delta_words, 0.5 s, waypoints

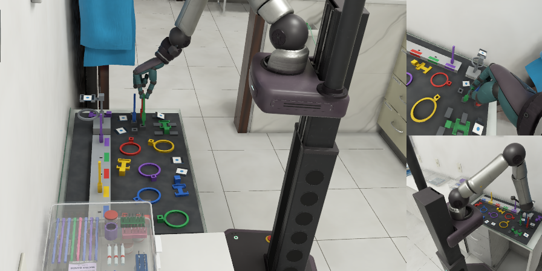R -130 863 1592, 0 95 -30, -99 -3 -9, 0, tips 15 35 124, 16 53 126, 6 44 69, -10 40 61, -21 39 55. Base. Camera 1812, 5 54 84, 100 -9 0

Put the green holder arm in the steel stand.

R left 51 up 25 near 102 tipaway 0t501507497i501493497m500500496r500501497l500501497 B499500500
